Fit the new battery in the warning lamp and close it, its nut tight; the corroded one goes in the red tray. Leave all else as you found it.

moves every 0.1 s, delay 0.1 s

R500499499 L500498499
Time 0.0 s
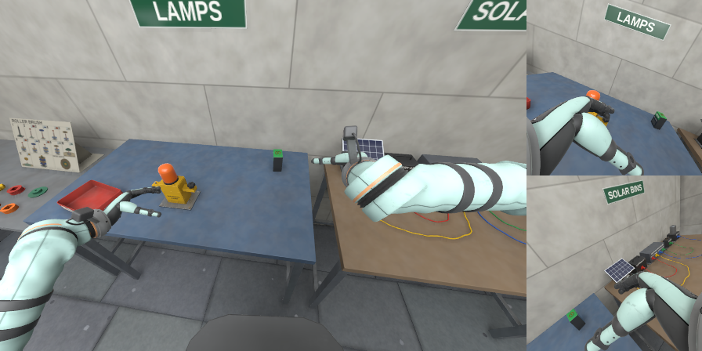C543 R539563335454547575588516544081t513490603i518589604m503590605e610546289 L423594325582542538543497410081t513510603i518411604m503411605e389607221

L502498500
L508496504501502499500
L518492511502506498500
R501498499 L529488519502509497500
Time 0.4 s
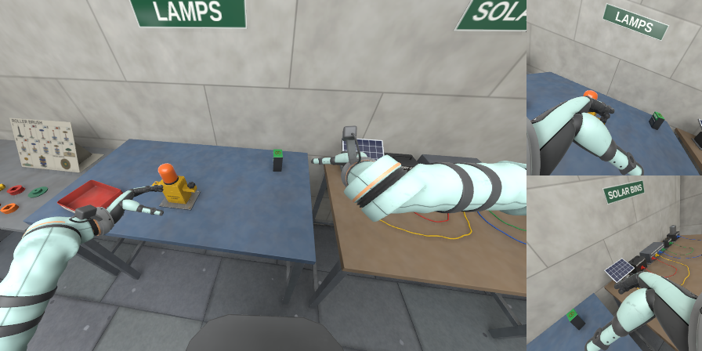C543 R539563335454547575588516544081t513490603i518589604m503590605e610546289 L426593327584541536541497409081t513510603i518411604m503411605e389608223

L539483525502511497500e495495544
L547478527502514498500e494490553
L553474527502515499500e496484560
L556472526502515501500e497477563
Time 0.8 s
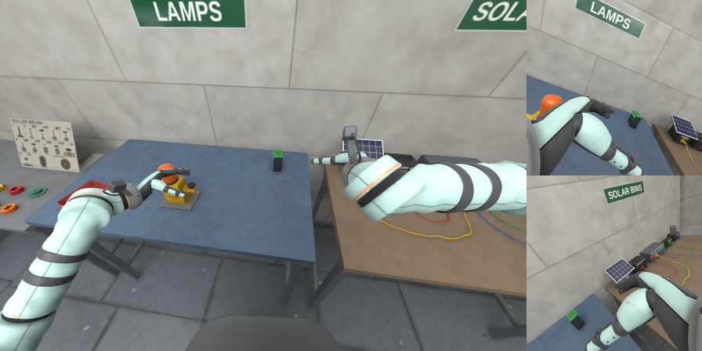C543 R539563335454547575588516544081t513490603i518589604m503590605e610546289 L444586338591537520522499403081t513510603i518411604m503411605e387606242

L555471523502515503500e500469564
L552470521502513505500e502463561
L546471519502511507500e504457555
L537473517502508509500e504453547
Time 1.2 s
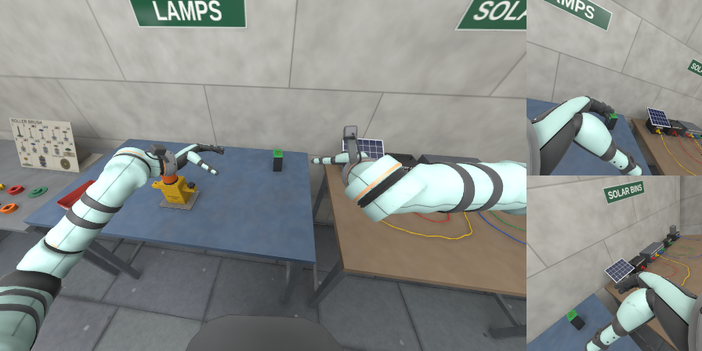C543 R539563335454547575588516544081t513490603i518589604m503590605e610546288 L468574348591542502501502400081t513510603i518411604m503411605e387592269

L528474515503505509500e505453538
L520476514503503508500e505457530
L514478512503501507500e505462522
L508482509502500506500e504470515
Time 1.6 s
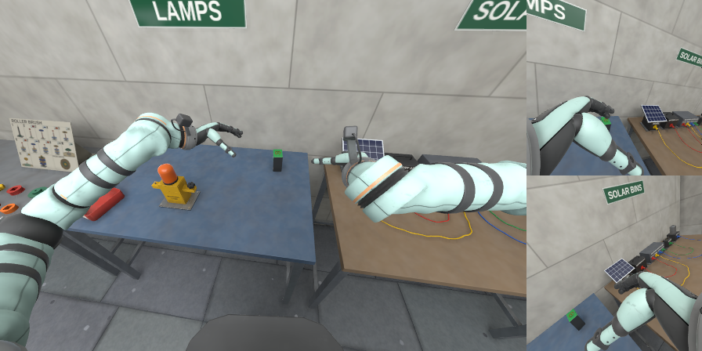C543 R539563335454547575588516544081t513490603i518589604m503590605e610546288 L479564356585553497493505400081t513510603i518411604m503411605e389572286

L504487506502499504500e503479509
L502493502
hold
hold
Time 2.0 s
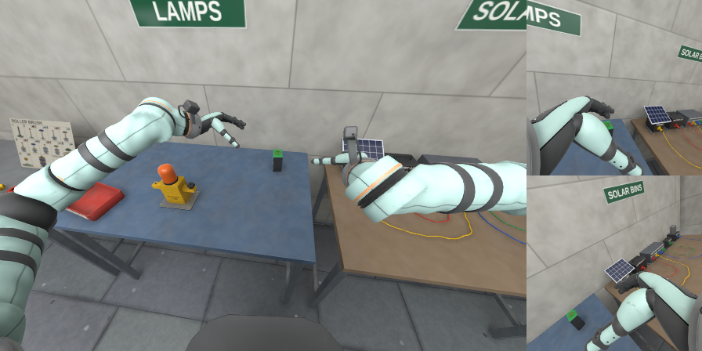C543 R539563335454547575588516544081t513490603i518589604m503590605e610546288 L481560358582557498493507400081t513510603i518411604m503411605e390563291

L500499499
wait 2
R500499499500501502500
R500498500501503505500
R500497501501505508500
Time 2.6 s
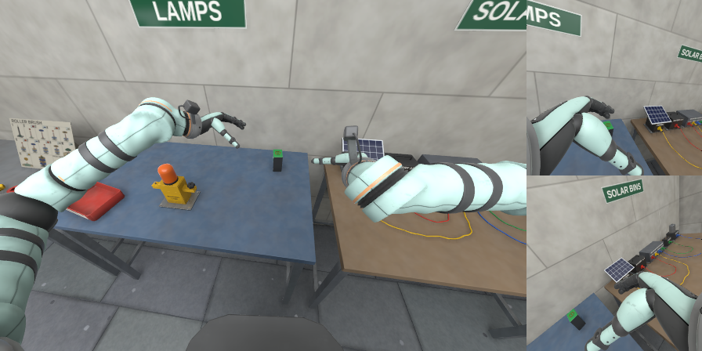C543 R539563335454546576588518543081t513490603i518589604m503590605e610546288 L481560358582557498494507400081t513510603i518411604m503411605e390563291

R500497503501507511500
R500497505502509515500
R500496505502511518500e496498504
R501496506502514522500e496494504
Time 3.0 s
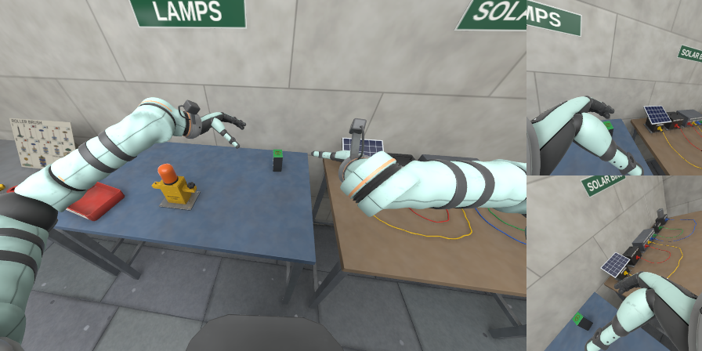C543 R539562338455535582588535533081t513490603i518589604m503590605e609547289 L481560358582557499494507400081t513510603i518411604m503411605e390563291

R502497507503516525500
R502497507504518527500
R502497507504521530500
R503497507504523532500e491495507
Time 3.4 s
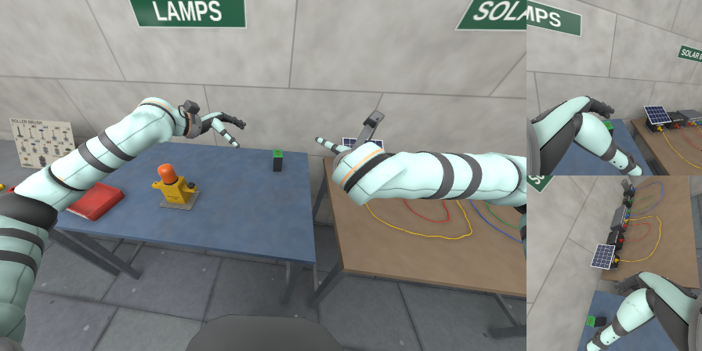C543 R540561342468516594573566514081t513490603i518589604m503590605e607545291 L481560358582557499494507400081t513510603i518411604m503411605e390563291

R503499507505525534500e491494507
R504500506506527536500e493495506
R504500505507528538500
R502502504507530539500
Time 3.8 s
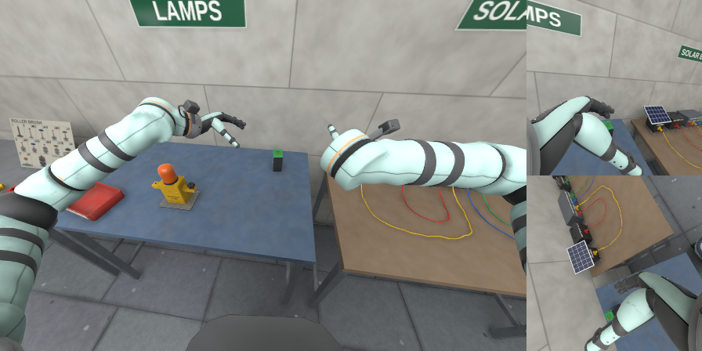C543 R543560345504500600530595499081t513490603i518589604m503590605e603543294 L481560358582557498494507400081t513510603i518411604m503411605e390563291

R501503503507532539500
R500504502508534539500
R498505500509536540500
R496506499509536540500
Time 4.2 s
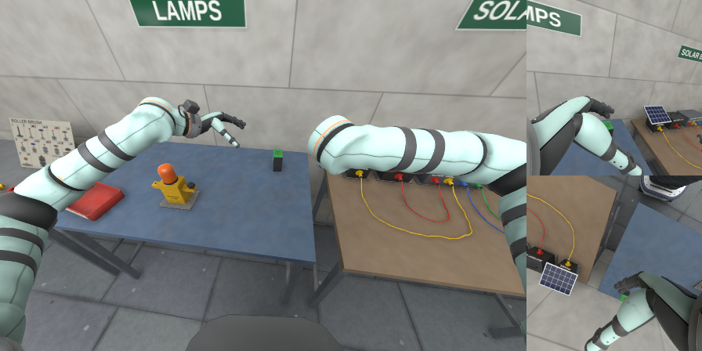C543 R545563347551506586472595510081t513490603i518589604m503590605e598541297 L481560358582557499494507400081t513510603i518411604m503411605e390563291

R494506499510536539500
R491506499510537538500
R489505500510538538500e489498506
R487504501511538537500e488499506
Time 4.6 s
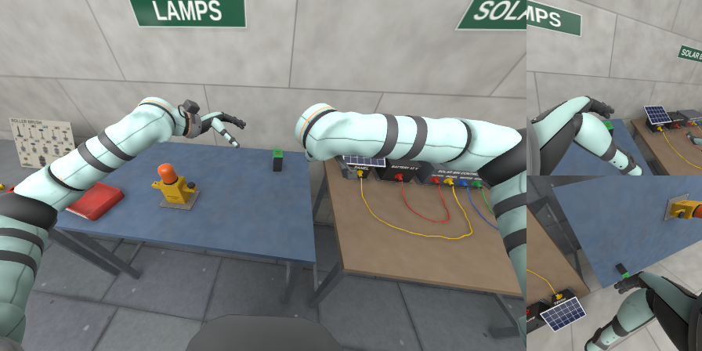C543 R542567346579537549440563549081t513490603i518589604m503590605e593537300 L481560358582557499494507400081t513510603i518411604m503411605e390563291

R485504501511537535500e489496505
R485502502511536533500e490495504
R485500503510535531500e490496504
R485499503510534529500e489495504
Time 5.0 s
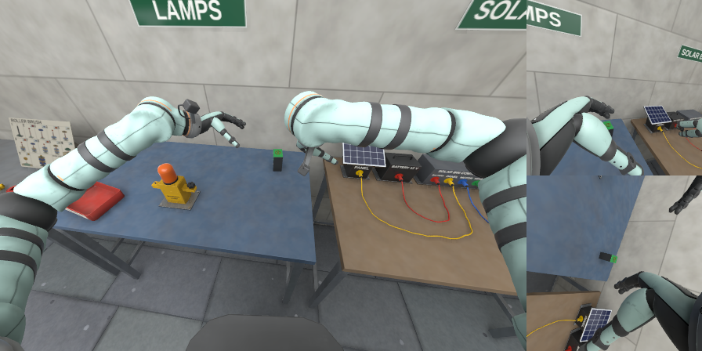C543 R535570346568572514458523588081t513490603i518589604m503590605e588535302 L481560358582557499494507400081t513510603i518411604m503411605e390563291

R485499504510533527500e490496504
R487497505510531525500e491497503
R488496506510528523500e493497502
R489496506509526521500e493497502
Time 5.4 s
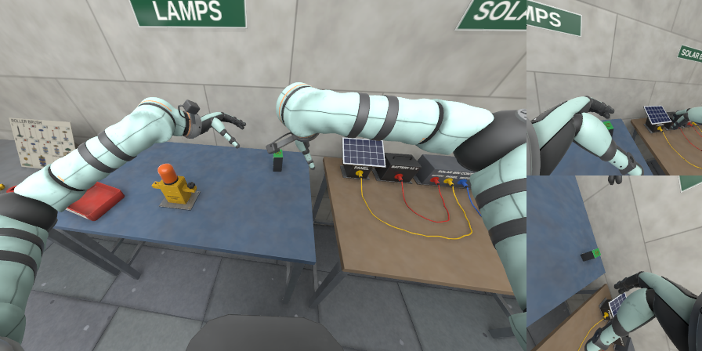C543 R528570348537593500501500600081t513490603i518589604m503590605e584532303 L481560358582557499494507400081t513510603i518411604m503411605e390563291

R491496505508524518500e493498502
R492495504507521515500e493498502
R494496504506517513500e494500502
R496496503505514511500e497500501
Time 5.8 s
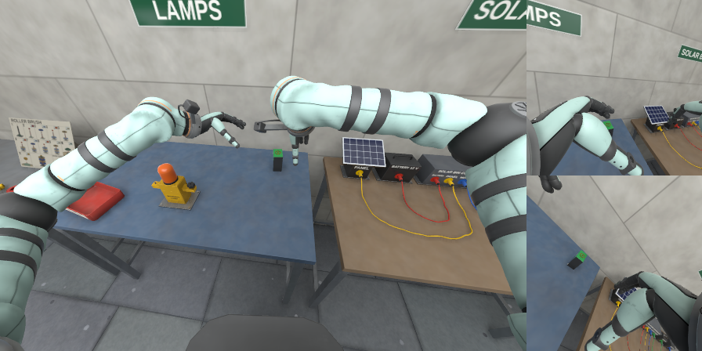C543 R522569351511599502537494593081t513490603i518589604m503590605e580530304 L481560358582557498494507400081t513510603i518411604m503411605e390563291

R497497502504511508500
R498497501503508505500
R499498500502504503500
R500498499
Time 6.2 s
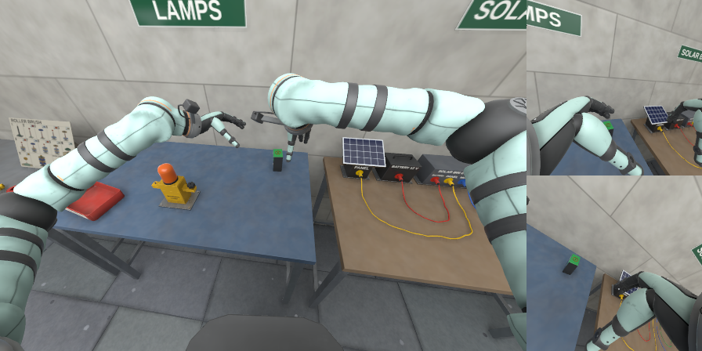C543 R521569353501600506551494586081t513490603i518589604m503590605e579529304 L481560358582557499494507400081t513510603i518411604m503411605e390563291

hold
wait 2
R501498498
R502497497
hold
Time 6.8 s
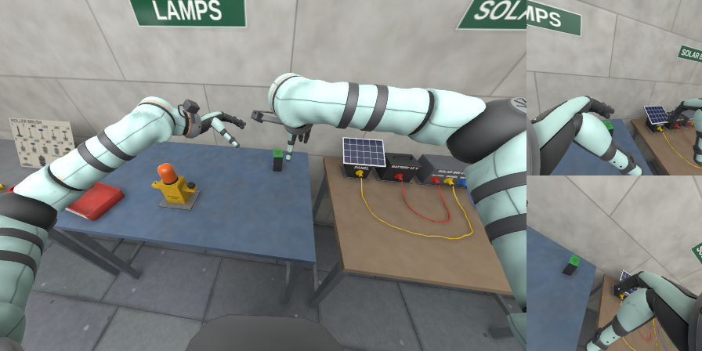C543 R521568353500600507551494586081t513490603i518589604m503590605e579529304 L481560358582557498494507400081t513510603i518411604m503411605e390563291

hold
hold
R500501499 L501501499
R500507499e498493498 L501507499e499503501
R501516499499500500500e497490496 L500515499e497509502
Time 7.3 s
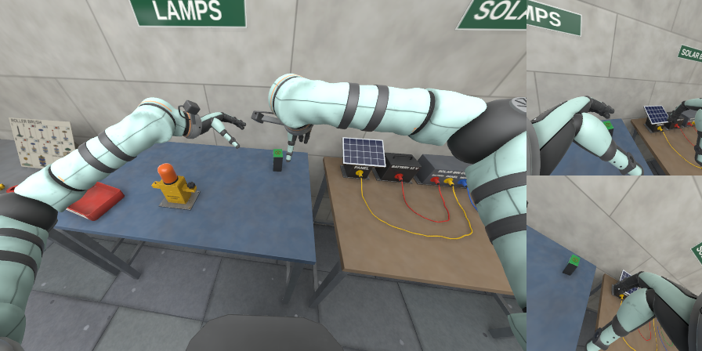C543 R521569352500600507551494586081t513490603i518589604m503590605e579528304 L481561358582557499493507400081t513510603i518411604m503411605e390563291

R501522499e497498498 L500522499499500500500e498518504
R500524500e497503499 L500525500e498521504
R501522500e497505500 L501523500e498520504
R501519498e498507500 L501519499e498518504
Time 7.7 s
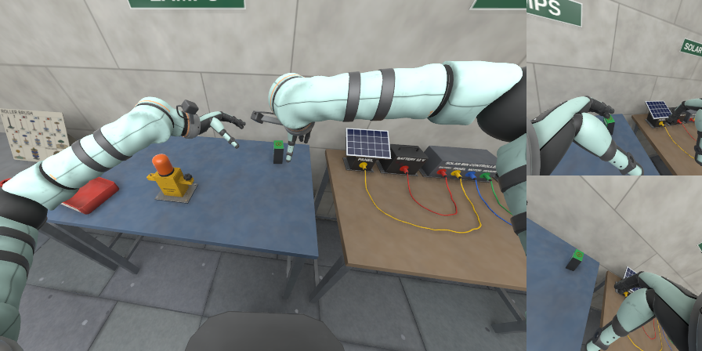C545 R521570349500600506551495586081t513490603i518589604m503590605e578516299 L480562355582557498494505400081t513510603i518411604m503411605e388560288

R501516498e497506500 L501516498e497517504
R501513497e497505499 L501512497e497515505
R501506497e497500497 L501506497501500500500e498510504
R501499498e498495496 L501499498
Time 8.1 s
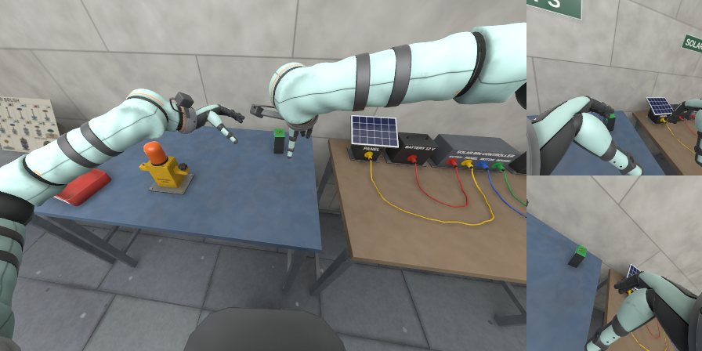C547 R521567345500600506551495586081t513490603i518589604m503590605e577508295 L480559351582557498494506400081t513510603i518411604m503411605e386557285

R501496498501500500500
L501499497
hold
hold
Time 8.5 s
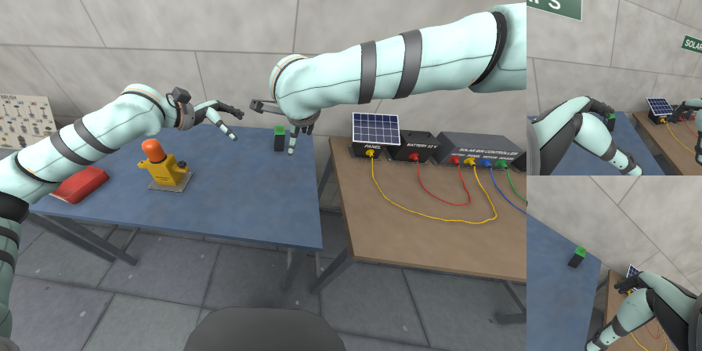C547 R521566344500600507551494586081t513490603i518589604m503590605e576505293 L480558350582557499494507400081t513510603i518411604m503411605e386556285

B500502500
B502509502
B504519504
B507529505
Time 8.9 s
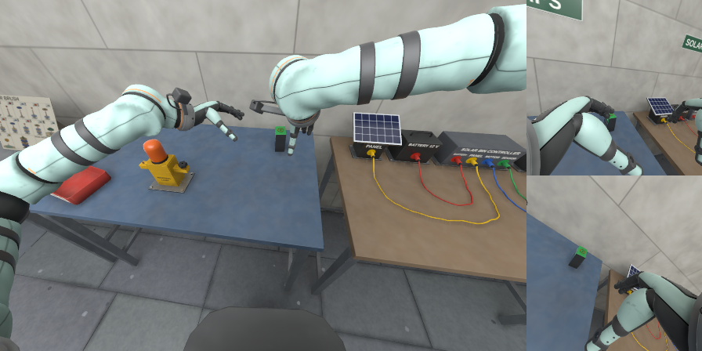C547 R520566344500600507551494586081t513490603i518589604m503590605e575506293 L480558350582558499494506400081t513510603i518411604m503411605e385557285

B509539507
B510547509
B511554510
B512559511
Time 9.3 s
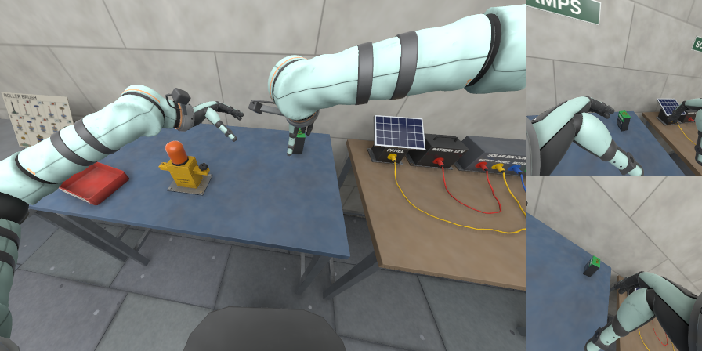C547 R520566344500600506551494586081t513490603i518589604m503590605e578506292 L480558350582557498494506400081t513510603i518411604m503411605e388557284

B513562511
B514563512
B513563512
B513561511
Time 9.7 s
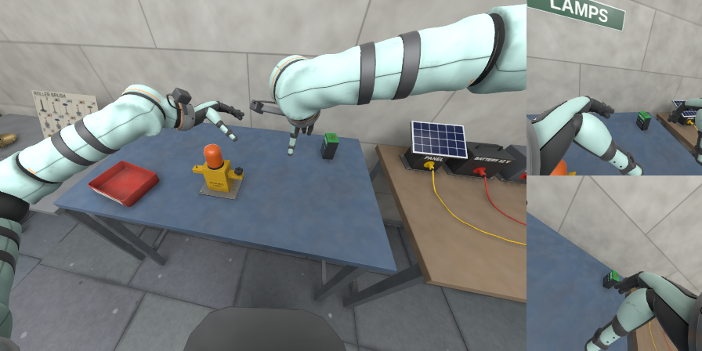C547 R521566344500600507551494586081t513490603i518589604m503590605e580506292 L480558350582557498494506400081t513510603i518411604m503411605e390557285

R501499498 L501498498 B512558511
B511553510
B510546508
B508537507
